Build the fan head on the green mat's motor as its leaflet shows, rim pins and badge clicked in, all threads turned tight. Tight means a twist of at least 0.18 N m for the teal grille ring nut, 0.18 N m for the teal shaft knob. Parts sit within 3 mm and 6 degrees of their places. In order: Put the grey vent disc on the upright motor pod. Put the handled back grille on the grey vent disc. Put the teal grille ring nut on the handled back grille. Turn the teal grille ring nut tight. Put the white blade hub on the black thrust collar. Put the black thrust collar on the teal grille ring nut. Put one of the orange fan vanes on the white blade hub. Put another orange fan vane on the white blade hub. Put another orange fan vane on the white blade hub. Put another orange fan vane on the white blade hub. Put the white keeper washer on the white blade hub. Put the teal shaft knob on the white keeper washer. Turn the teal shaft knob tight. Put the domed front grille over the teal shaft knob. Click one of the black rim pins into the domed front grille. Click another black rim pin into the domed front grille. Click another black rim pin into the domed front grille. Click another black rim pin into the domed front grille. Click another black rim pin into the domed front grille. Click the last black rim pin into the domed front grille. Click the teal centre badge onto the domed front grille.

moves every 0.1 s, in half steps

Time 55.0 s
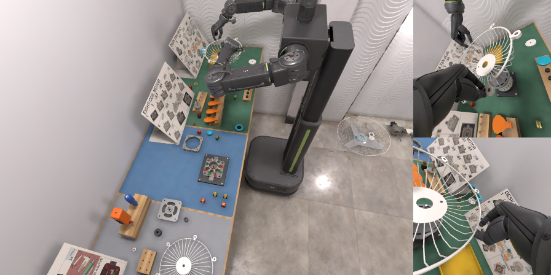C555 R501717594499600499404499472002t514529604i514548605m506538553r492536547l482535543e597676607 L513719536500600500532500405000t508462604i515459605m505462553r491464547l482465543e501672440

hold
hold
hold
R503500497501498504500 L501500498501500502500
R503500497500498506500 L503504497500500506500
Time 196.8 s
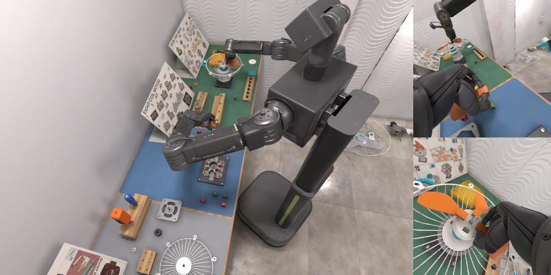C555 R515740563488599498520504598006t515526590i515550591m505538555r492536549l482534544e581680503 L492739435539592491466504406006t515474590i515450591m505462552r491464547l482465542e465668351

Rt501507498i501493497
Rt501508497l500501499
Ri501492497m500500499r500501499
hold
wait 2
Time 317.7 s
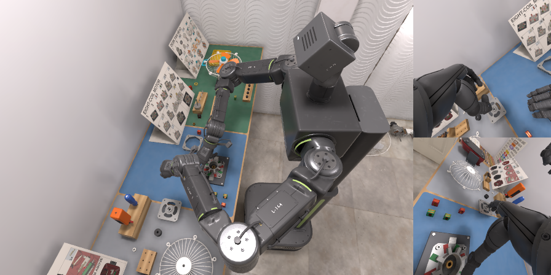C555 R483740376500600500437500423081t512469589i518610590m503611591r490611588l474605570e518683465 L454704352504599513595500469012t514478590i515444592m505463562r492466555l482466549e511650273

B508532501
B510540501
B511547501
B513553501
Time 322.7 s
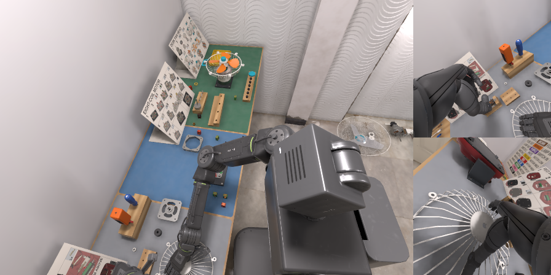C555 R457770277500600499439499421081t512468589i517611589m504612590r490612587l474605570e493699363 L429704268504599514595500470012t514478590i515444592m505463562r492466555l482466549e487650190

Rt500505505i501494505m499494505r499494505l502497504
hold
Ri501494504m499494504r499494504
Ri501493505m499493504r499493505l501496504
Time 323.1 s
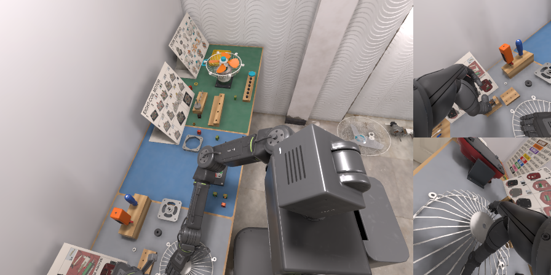C555 R457769277500600499439499421081t512471592i516607593m504607595r491609590l475602574e493699363 L429704268504599514595500470012t514478590i515444592m505463562r492466555l482466549e487650190

Rt500503502m499493504l501495505
Rt500504502m499494504
Rt500504503i502493505m499494504r498494504l500496503
Rt500505504m499494504r498493504l500496504
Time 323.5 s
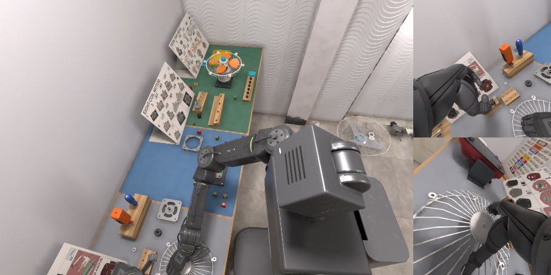C555 R457769276500600499439499421081t513472593i516603596m504603598r492605593l476596579e493699363 L429704268504599514595500470012t514478590i515444592m505463562r492466555l482466549e487650190

Rt500505504i502493505m499493504l500496504
Rt500505504i502491505m499493504r497494504l500495504
Rt500505504i502490506m499493504r497494504
Rt500505504i502490506m499492504r497494504l500494504
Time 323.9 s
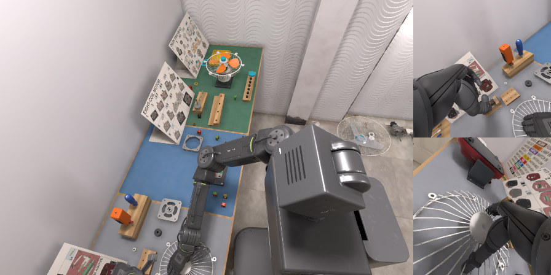C555 R457769276499600499439499421081t513475596i515600598m505600601r493603595l476591583e493699363 L429704268504599514595500470012t514478590i515444592m505463562r492466555l482466549e487650190

Rt500506503i502490505m499492503r497493504
Ri502487507m499491504r497493504
Rt500507503i502486506m499491503r497493504l501498502
Rt500506503i503488505r497493504
Rt500506503m499491503r497492504l500498501
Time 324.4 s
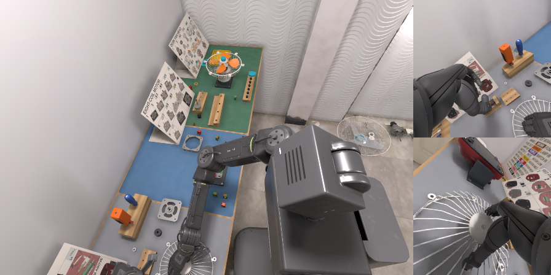C555 R457769276499600498439498421081t513479598i515597600m505597603r493601596l477586587e493699363 L429704268504599514595500470012t514478590i515444592m505463562r492466555l482466549e487650190

Rr497492504l500496502
Rt500507503i503491504r497492504l500495502
Rt500507504m499491502l500499500
Rt500508504i503496502r496492504
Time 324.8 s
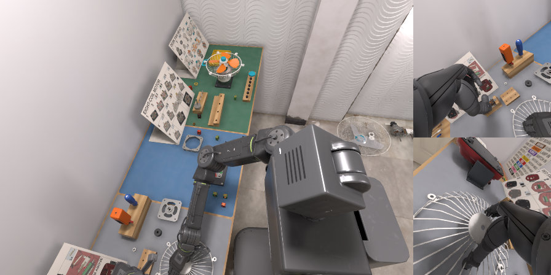C555 R457769276499600498439498421081t513479598i515595601m505595604r493599598l478581589e493699363 L429704268504599514595500470012t514478590i515444592m505463562r492466555l482466549e487650190

hold
Rt500514506r496492504
Rr496491504
hold
Rt500515506r496490503
Rm499498500
hold
Rr496493503
Rm499498501r496494503
Rm499498500
Rt500511505i503494503r496497501l498504498
Rt500516506i503492504m499496501
Rt500517506i503491504
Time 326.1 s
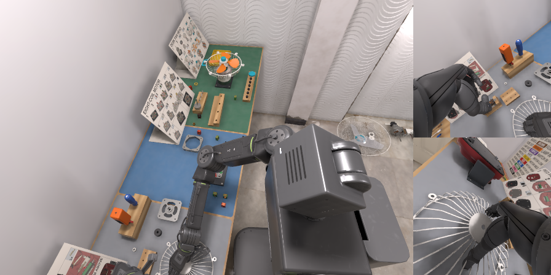C555 R457769276500600499439499421081t512480599i514598600m504596602r493598598l477584588e493699363 L429704268504599514595500470012t514478590i515444592m505463562r492466555l482466549e487650190

Rr496497501
Rt501517506i503490504m499495501
Rr496497501
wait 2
R503492506i503491504r496498501
R503474506
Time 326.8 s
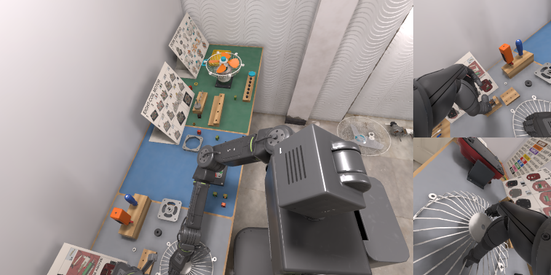C555 R457768277500600500439500421081t513482600i514596601m504595602r493599597l477585587e493699363 L429704268504599514595500470012t514478590i515444592m505463562r492466555l482466549e487650190

R500446504
R502422502
R503408506500502500500e478458522
R502406516e479452530
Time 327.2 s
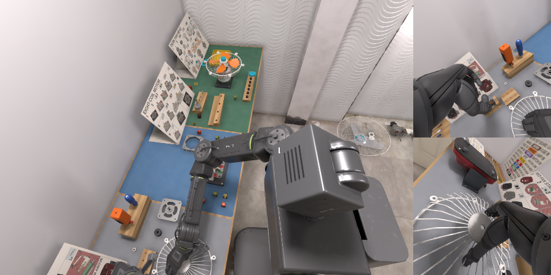C555 R457756277500600500438500422081t514483601i514595601m504595602r493599597l477585587e490695366 L429704268504599514595500470012t514478590i515444592m505463562r492466555l482466549e487650190

R496410539500506500500e484450546
R490416563500510500500
R486422588500512500500
R484426604500514500500
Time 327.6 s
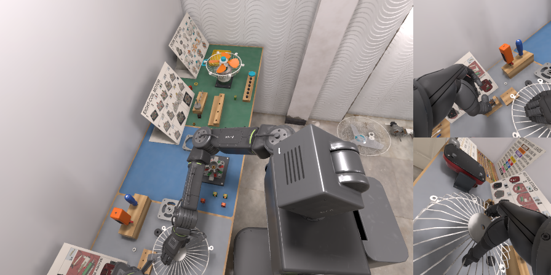C555 R455742288499600500434499425081t514483601i514595601m504595602r493599597l477585587e489687376 L428704268504599514595500470012t514478590i515444592m505463562r492466555l482466549e487650190

R482430610500516500500
R483432612500516500500
R483432612502516498500e536442583
R483432614502516498500e540438581
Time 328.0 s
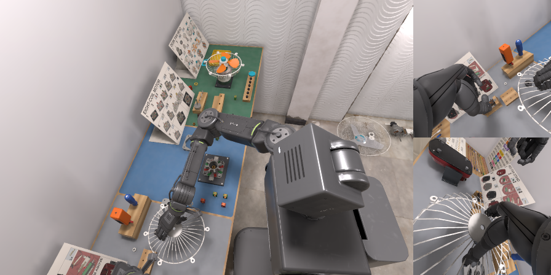C555 R452732305499600499428499431081t514483601i514595601m504595602r493599597l477585587e495678392 L429704268504599514595500470012t514478590i515444592m505463562r492466555l482466549e487650190

R483430614502518498500e545440576
R483430612500518500500e551444571
R483430612500516500500e554444565
R483432612500516500500
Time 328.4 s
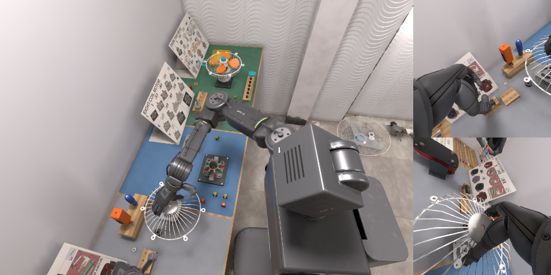C555 R449720324499600500421499439081t514483601i514595601m504595602r493599597l477585587e503668404 L429704268504599514595500470012t514478590i515444592m505463562r492466555l482466549e487650190

R484434606500516500500
R485440596500514500500
R487452576502512500500
R491466555502508500500
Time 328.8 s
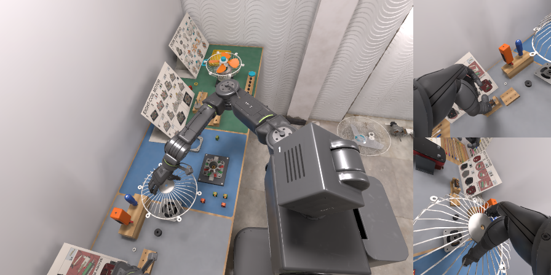C555 R446710341499600500416499446081t514483601i514595601m504595602r493599597l477585587e513661412 L429704269504599513595500470012t514478590i515444592m505463562r492466555l482466549e487650190

R497480530
hold
R502496502500502500500
R502498500
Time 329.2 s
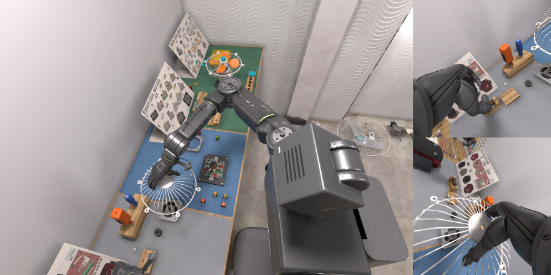C555 R445708344500600500415500447081t514483601i514595601m504595602r493599597l477585587e515660413 L429704269504599513595500470012t514478590i515444592m505463562r492466555l482466549e487650190

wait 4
R502498498
hold
hold
R504498498
hold
hold
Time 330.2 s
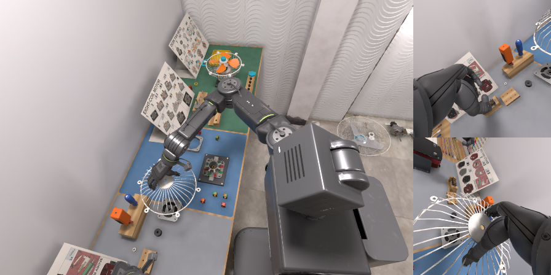C555 R445708344500600500415500447081t514483601i514595601m504595602r493599597l477585587e515660413 L429704269504599513595500470012t514478590i515444592m505463562r492466555l482466549e487650190

hold
B500499500
B499495499
B498490499
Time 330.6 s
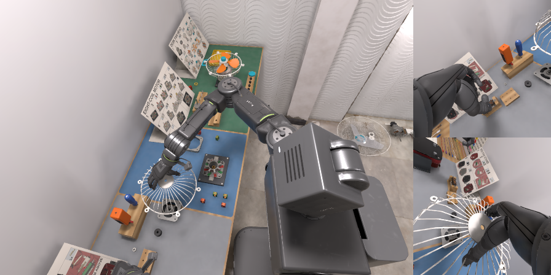C555 R445708345500600500415500448081t514483601i514595601m504595602r493599597l477585587e515660414 L429704269504599514595500470012t514478590i515444592m505463562r492466555l482466549e487650191

B496485498
B495479497
B494474497
B493469497
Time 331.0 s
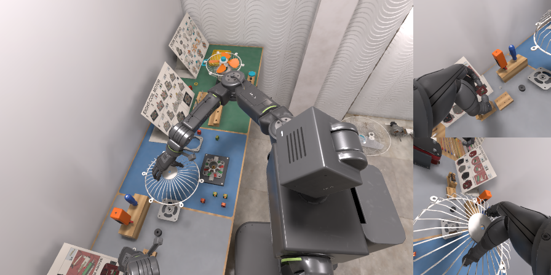C555 R449708356500600500414500448081t514483601i514595601m504595602r493599597l477585587e518660423 L432704280504599514595500469012t514478590i515444592m505463562r492466555l482466549e489650200

B492464496
R502498502 B491460495
B490456494
B489452494
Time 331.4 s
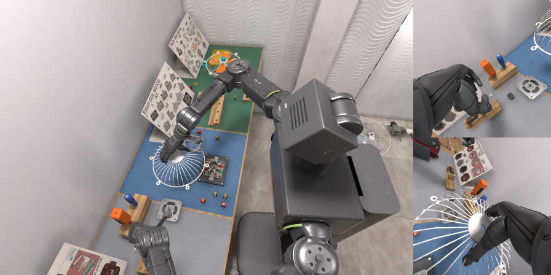C555 R455708375500600500414500450081t514483601i514595601m504595602r493599597l477585587e525660440 L436704300504599513595500468012t514478590i515444592m505463562r492466555l482466549e493650218

B488448494
B487444493
B487441492
B486439492
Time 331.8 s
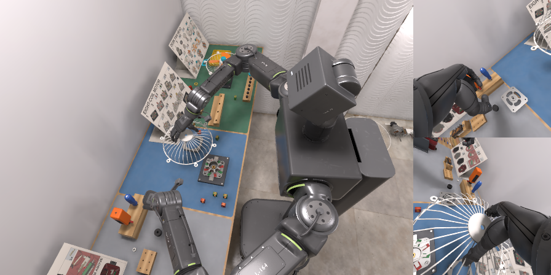C555 R464708402500600500413500451081t514483601i514595601m504595602r493599597l477585587e535660465 L444704327505599513594500466012t514478590i515444592m505463562r492466555l482466549e498650243

B485437492
B485435492
B485433492
B484432492
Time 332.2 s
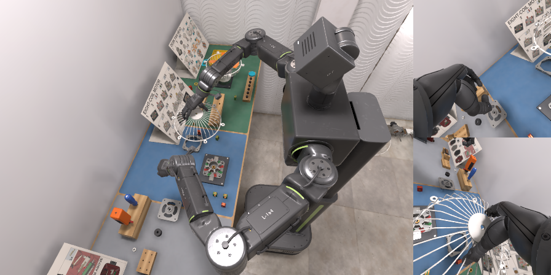C555 R475708432500600500411500454081t514483601i514595601m504595602r493599597l477585587e547660493 L453704358505599513593500463012t514478590i515444592m505463562r492466555l482466549e505650272

B484431492
B484431491
B484432491
B485432491
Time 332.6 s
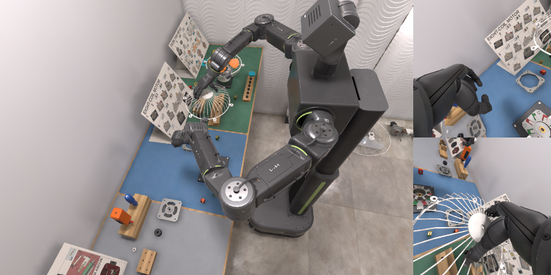C555 R487708464500600500410500456081t514483601i514595601m504595602r493599597l477585587e561660523 L463704391505599513592500461012t514478590i515444592m505463562r492466555l482466549e513650303

B485433492
B485435492
B485437492
B486439492
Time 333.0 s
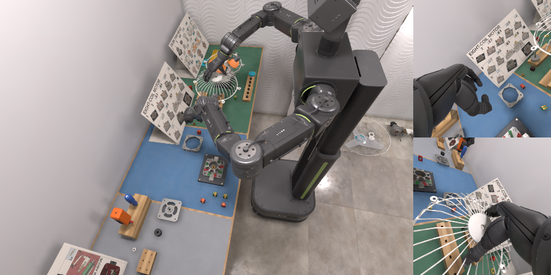C555 R499708494500600500409500458081t514483601i514595601m504595602r493599597l477585587e575660551 L474704421506599513591500459012t514478590i515444592m505463562r492466555l482466549e521650333

B487441493
B487444493
B488448494
B489452494
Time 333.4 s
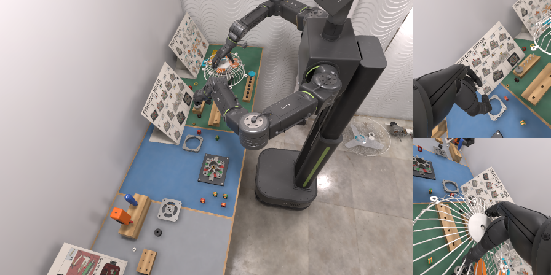C555 R510708519500600500408500460081t514483601i514595601m504595602r493599597l477585587e587660575 L483704446506599512590500457012t514478590i515444592m505463562r492466555l482466549e529650358

B490456495
B491460495
B492464495
B493469496
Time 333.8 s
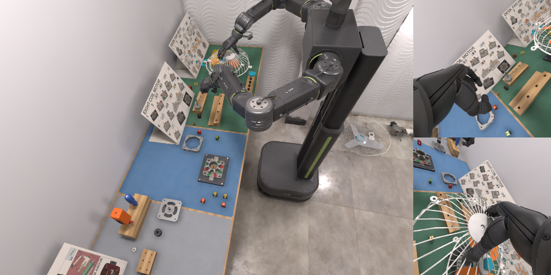C555 R518708536500600500408500461081t514483601i514595601m504595602r493599597l477585587e597660592 L490704464506599512590500455012t514478590i515444592m505463562r492466555l482466549e535650376

B494474497
B495479498
B496484498
B498490499
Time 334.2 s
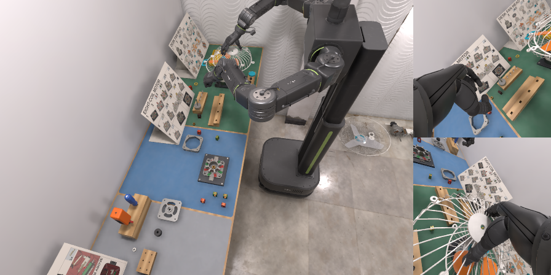C555 R522708544500600500408500462081t514483601i514595601m504595602r493599597l477585587e602660601 L494704472506599512589500455012t514478590i515444592m505463562r492466555l482466549e539650385

B499495499
hold
hold
hold
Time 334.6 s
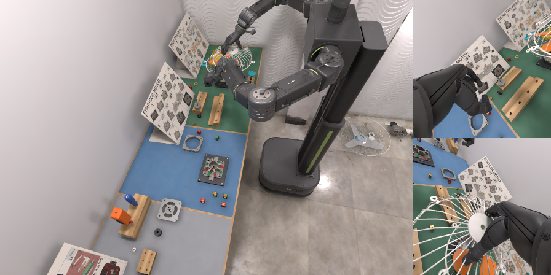C555 R523708545500600500407500462081t514483601i514595601m504595602r493599597l477585587e602660602 L494704473506599513589500455012t514478590i515444592m505463562r492466555l482466549e539650387

hold
hold
hold
hold
hold
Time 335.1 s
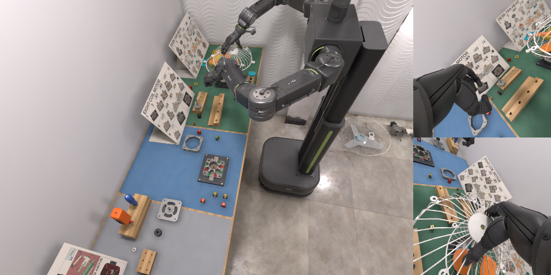C555 R523708545500600500407500462081t514483601i514595601m504595602r493599597l477585587e603660602 L494704473506599513589500455012t514478590i515444592m505463562r492466555l482466549e539650387

R493498512
R481496530500498500500
R463494557
R450496575500496500500
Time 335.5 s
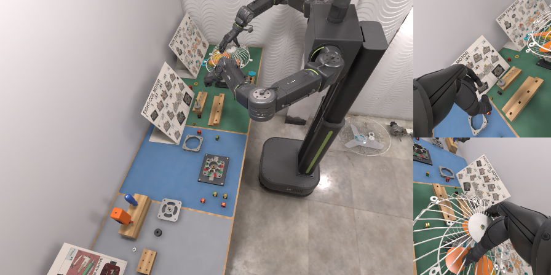C555 R519708551500600500408500461081t514483601i514595601m504595602r493599597l477585587e603660602 L494704473506599513589500455012t514478590i515444592m505463562r492466555l482466549e539650387

R445502581
R449510574501496502500
R465530555
R478550535501498502500
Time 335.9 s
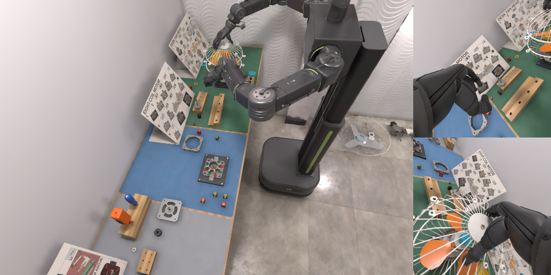C555 R511710562500600499409500459081t514483601i514595601m504595602r493599597l477585587e601661601 L494704473506599513589500455012t514478590i515444592m505463562r492466555l482466549e539650387

R492566517
R498570507
R502562501
R502550499
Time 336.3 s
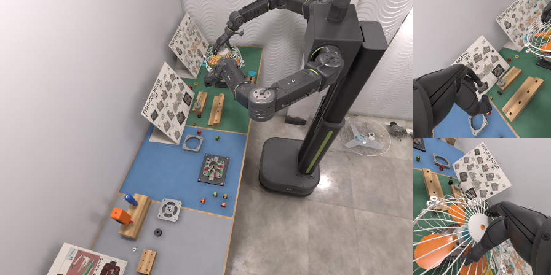C555 R509723565500600500409500459081t514483601i514595601m504595602r493599597l477585587e599665600 L494704473506599513589500455012t514478590i515444592m505463562r492466555l482466549e539650387

R504530499
hold
hold
hold
hold
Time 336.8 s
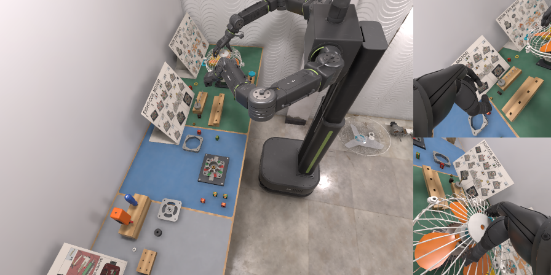C555 R509726565500600500409499459081t514483601i514595601m504595602r493599597l477585587e599667600 L494704473506599513589500455012t514478590i515444592m505463562r492466555l482466549e539650387

R501500498496498499500
R499504498493496498500
R499508498491496496500
R501510498491496496500
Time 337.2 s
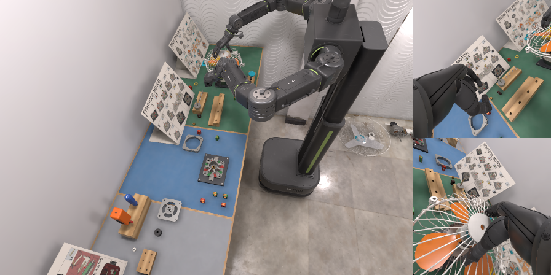C555 R509727564501600496410499457081t514483601i514595601m504595602r493599597l477585587e599667600 L494704473506599513589500455012t514478590i515444592m505463562r492466555l482466549e539650387

R501510498e491500496
R502508499
hold
hold
hold
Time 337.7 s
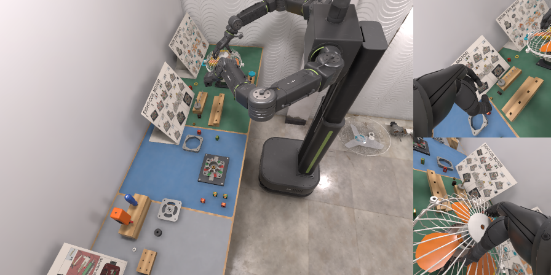C555 R509728564502600494410499456081t514483601i514596601m504595602r493599597l477586587e598667599 L494704473506599513589500455012t514478590i515444592m505463562r492466555l482466549e539650387

R501500498t499513504i502494503m499497501r498498501l500502499
R501502498t499508503i502496502m499498501l500504497
Rt499498499i503503498m499504498r498501499l500508495
R499504498t499500499i503498500m499500500r498497502l500506496
Rt499497497i503504496m500506496r497502498l500509494
R499504496t500499498i504500499m500500499r497496502l500502498
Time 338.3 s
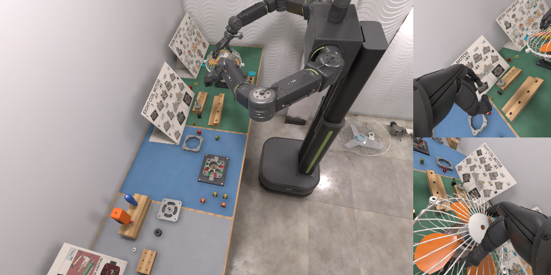C555 R509729564501600494410499456081t514481599i514597600m504597601r492600596l477594582e598668599 L494704473506599513589500455012t514478590i515444592m505463562r492466555l482466549e539650387

R499504496t498498498i505506495m499506496r496502498l500504497
R499504496t498498498i505504496
Rt496492493i506510490m499512491r495508494l498509491
R499504498t498493495i506507494m499509494r495505497l499505495
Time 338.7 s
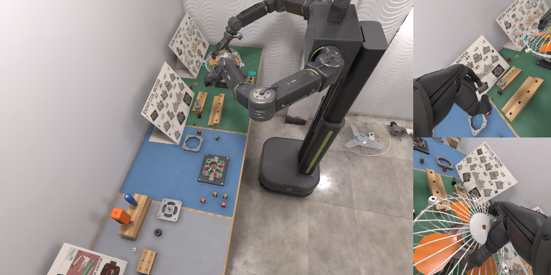C555 R508729564502600494410499457081t513478597i515600596m503601598r492602594l477597579e597668599 L494704473506599513589500455012t514478590i515444592m505463562r492466555l482466549e539650387

Rt498490490i507512490m499513490r494509493l498507492
R501502498t500492490i507511491m500512490r495509493
R501502498t500493490i506510491m500510491r496509492
R501500498t502495493i505506495m500505495
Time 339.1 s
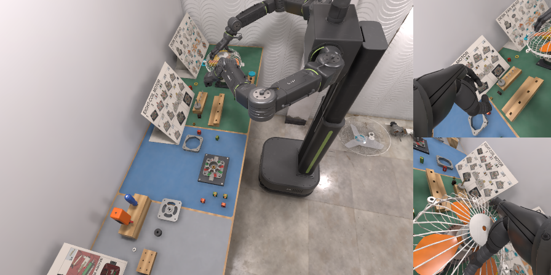C555 R508730564502600494410499456081t510469588i521615583m503617585r487614585l475602574e597668599 L494704473506599513589500455012t514478590i515444592m505463562r492466555l482466549e539650387

Ri503502499m500497503
Rt504496494i498498504m500494506r502498502l499503497
Rt505496494i496495506r503496504
Ri496494507m501496504r503496504l499503496
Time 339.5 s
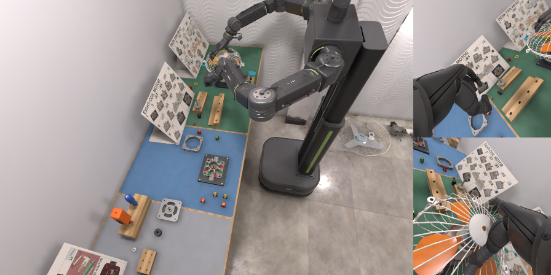C555 R508730564502600494410499456081t511469588i520614585m503612590r488613586l475604571e597668598 L494704473506599513589500455012t514478590i515444592m505463562r492466555l482466549e539650387

Rt505496495i496494506
Rt506496494i498495505m500499500
Rt506496495i499496504
hold
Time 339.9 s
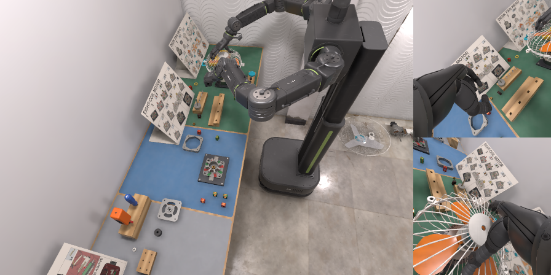C555 R508730564502600494410499456081t514468588i517609591m503611591r489611588l474605569e597668599 L494704473506599513589500455012t514478590i515444592m505463562r492466555l482466549e539650387

Ri500498501
hold
Ri501500500
R504500499500502500500t503496496i501500500
R504502501500506500500t502496496i501501499
